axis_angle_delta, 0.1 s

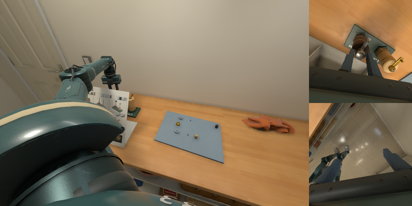R 390 -546 1254, 0 0 -100, 0 -100 0, 110. L 345 743 1030, 0 0 -100, 75 -66 0, 31. Base. Head 47 37. Camera 89 63 1440, 55 58 -60, 73 -68 0

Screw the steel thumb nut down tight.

right position: 0.0 0.0 0.0
left position: 0.0 0.0 0.0; rotation: 0.01 0.01 1.00 27.0
base: 0.0 0.0 0.0
head: -0.1 0.0
